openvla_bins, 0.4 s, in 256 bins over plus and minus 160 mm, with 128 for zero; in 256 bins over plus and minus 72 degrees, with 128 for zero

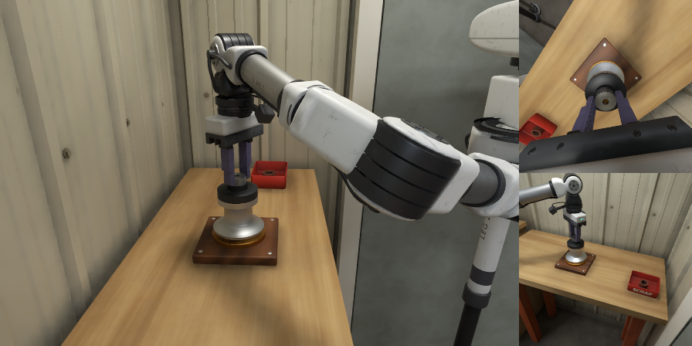R -43 4 690, 1 93 36, -61 29 -74, 35. Camera 1249, -1 -94 -35

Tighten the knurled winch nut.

128 128 129 127 59 101 103
